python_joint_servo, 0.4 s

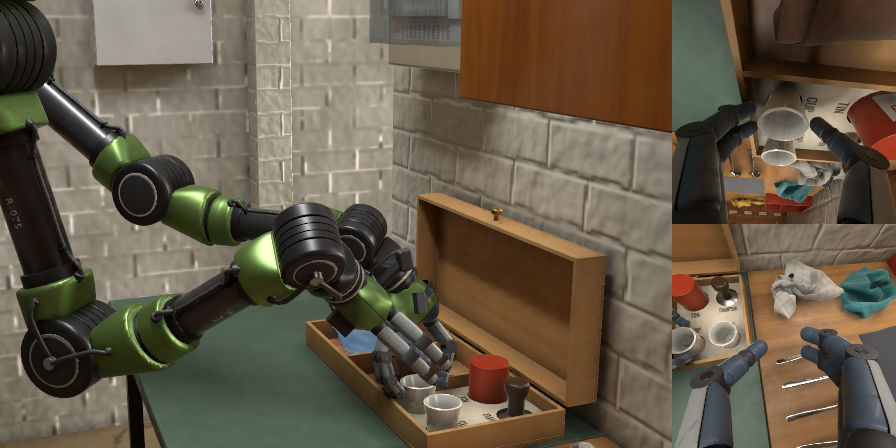R joints 38 8 115 49 -101 60, 559 -447 172, 67 -21 -71, -14 -98 16, 36, tips 0 -27 145, 12 26 147, -12 26 146. L joints -41 47 42 -19 -49 -124, 635 -269 64, 0 -31 -95, 100 1 -1, 58, tips 0 38 145, 12 -38 147, -12 -37 146. Torso joints 612. Base. Camera 91 -1365 586, 35 91 -23, 94 -35 0
right.servo_j([0.662, 0.147, 1.999, 0.853, -1.759, 1.047])
right.gripper.move(0.036)
right.move_thumb(0.000, -0.027, 0.145)
right.move_index(0.012, 0.026, 0.147)
right.move_middle(-0.012, 0.026, 0.146)
left.servo_j([-0.716, 0.816, 0.731, -0.334, -0.859, -2.168])
left.gripper.move(0.058)
left.move_thumb(0.000, 0.038, 0.145)
left.move_index(0.012, -0.038, 0.147)
left.move_middle(-0.012, -0.037, 0.146)
torso.move(0.612)
base.move(0.000, 0.000, 0.000)

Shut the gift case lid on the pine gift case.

left.servo_j([-0.716, 0.802, 0.819, -0.315, -0.930, -2.199])
left.move_index(0.012, -0.037, 0.147)
left.move_middle(-0.012, -0.036, 0.147)
